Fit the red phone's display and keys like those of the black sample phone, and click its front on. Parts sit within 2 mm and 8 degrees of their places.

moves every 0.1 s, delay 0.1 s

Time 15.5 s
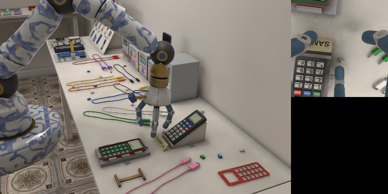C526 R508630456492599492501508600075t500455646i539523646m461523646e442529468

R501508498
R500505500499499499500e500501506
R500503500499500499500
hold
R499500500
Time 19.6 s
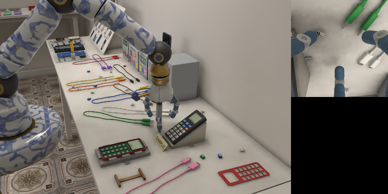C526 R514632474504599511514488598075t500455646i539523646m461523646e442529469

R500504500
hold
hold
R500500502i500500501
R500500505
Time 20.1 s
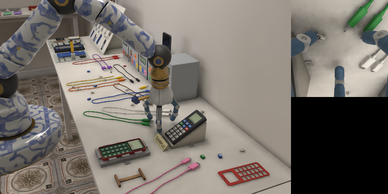C526 R514634474504599511514488598075t500455646i539523646m461523646e443529469

R501500509
R501500512
R501501513
R500501513
R500500510
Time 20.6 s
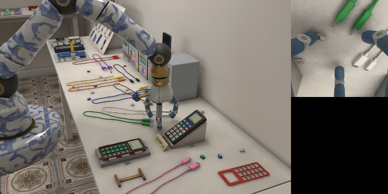C526 R515634479504599511514488598075t500455646i539523647m461523646e443530471

R501499506
R501496503
R500493501
hold
hold
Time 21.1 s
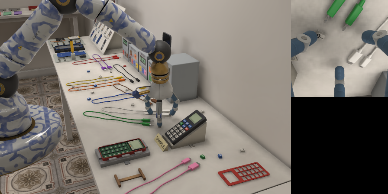C526 R515632482505599511514488598075t500455646i539523647m461523646e442530472

hold
R500496500499500500500t500505496i495497495m505497496
R500491499498501501500t500509491i490494488m510494489
R500489498498505502500t500512488i489494487m511493487
R499490495498510502500t500512490i491495490m510494490
R498493491498515502500t500509494i491495495m509495495
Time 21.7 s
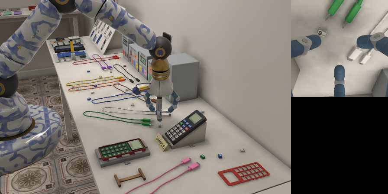C526 R515630481503600509517491598054t500464638i530517637m470517637e441529473

R498496488498519502500i491495499m509495499
R498500488498521502500i490494499m510494499
R498503489497520502500t500502500i496497500m505497500
R498505491497517502500t500505500i495497500m505497500e502503509
R499506494497513502500t500507500
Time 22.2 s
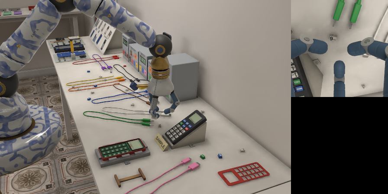C526 R513628476502600504547495588029t500473633i518510632m483510633e441529475

R499506496498509501500t500505500m502499500
R499505498498506501500t500505500
R499504498t500504500
R500504499499502500500t500501499i497498498m503498498
R500503500t500502500i499500500m501500500
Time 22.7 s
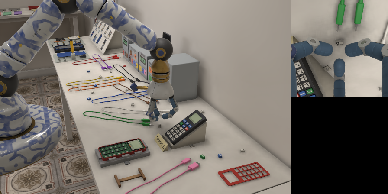C526 R513631473500600500561500580020t500481633i515509633m485509633e442530478

R500502500
hold
R500501500i501500500
Ri501500500m499500500
hold
hold
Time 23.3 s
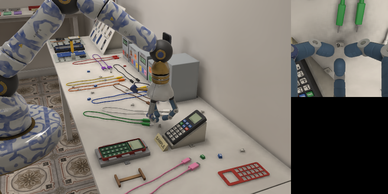C526 R513632473500600500562500579018t500483633i514508633m486508633e442531478

R500508500
R500515500500499500500
R500516500
R500510500
R500506500
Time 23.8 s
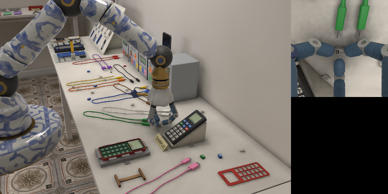C526 R513638474500600500561500579018t500483633i515508633m485508633e444533478

R500504499
hold
R500500500
Rt500503500i497499500m503499500
Rt500505500i496498500m505498500
Rt500505500i496498500
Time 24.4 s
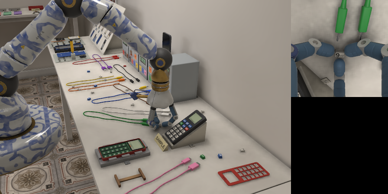C526 R513639473500600500561500579017t500483633i514508633m486508633e445533478

Rt500500499i499499499m501499499
Rt500505496i493496495m507496495
Rt500503498i495497497m504497497
Rt500504498i495497497m504497497
Rm505497497
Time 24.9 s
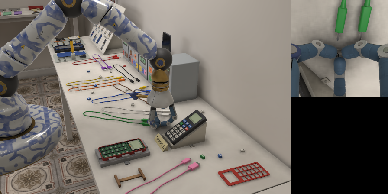C526 R513639473500600500561500579009t500487632i511506632m490506632e445533478

Rt500505497i494496496m506496496
Ri493496495m507496495
Rt500506497
Rt500506496i492495494m508495494
R499495499t500507496i491495494m509495494
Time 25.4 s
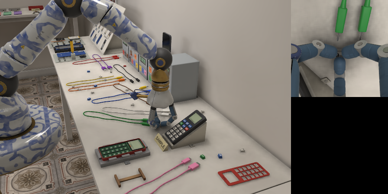C526 R513639473500600500561500579009t500488632i511506632m490506632e445533478

R498488498t500507495i490494493m510494493
R496481494t500508495i490494492m510494492
R493478490500502500500
R488481484500509501500t500509494i488493491m512493491
R483486480500517501500i488493490m512493490
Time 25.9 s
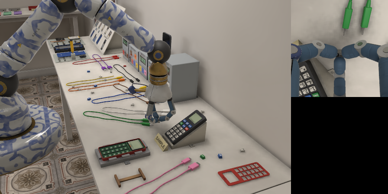C526 R511631470501600500563500578008t500488632i510506632m490506632e441529477

R478491473500526500500t500510493i487492490m513492490
R474494468500533500500i486492489m513492489
R472496465500538500500t500511492i486492488m514492488
R472498464499539500500i485491488
R472499464499540500500t500512491i485491487m515491487e488492498
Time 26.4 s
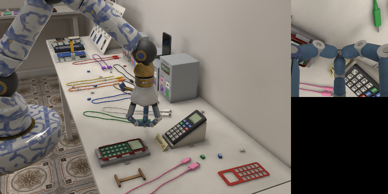C526 R498628455501600501594499534008t500488632i510506632m490506632e433522473

R472499466500539501500i484491486m516491486e490494498
R474499468500539501500
R476499469500539500500
R478500472499539500500
R479500475499540500500
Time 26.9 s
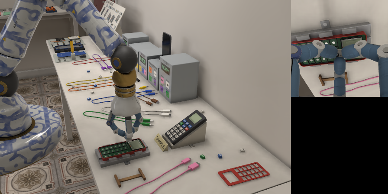C526 R485627438501600501593500464008t500488632i510506632m490506632e427519471

R482500478499540500500
R485500481500539500500
R488501485500539500500
R491501489500539500500i485491487m515491487e505504509
R494500493499538500500
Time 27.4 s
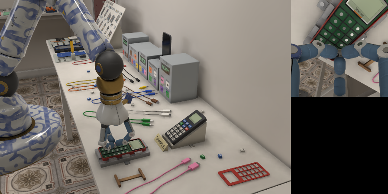C526 R477628428501600501546500411008t500488632i510506632m490506632e427518471

R496501495499537500500
R497502496499531500500
R497503497500524500500
R498504498500516500500
R499505498500509500500
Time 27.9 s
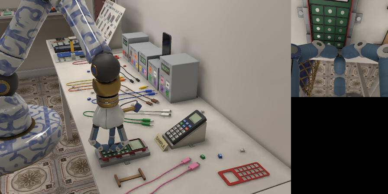C526 R475629426500600500492500400008t500488632i510506632m490506632e430521476

R500505499500504500500
R500504500500502500500
R500503500
R500502500
hold
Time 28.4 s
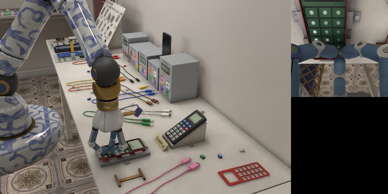C526 R475631425500600500486500401008t500488632i510506632m490506632e432522476

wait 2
R500503501
R500506501
R500506501
R500504501
hold
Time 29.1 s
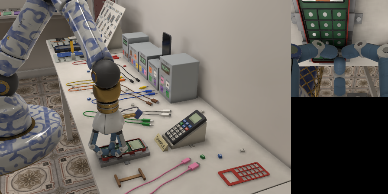C526 R475633426500600500486500401008t500488632i510506632m490506632e433523476

R500501500
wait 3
Rt500506496i492495494m508495494
Rt500500499i499500500m501500500
Rt500499500i501500500m499500500
Rt500498500i502501500m498501500
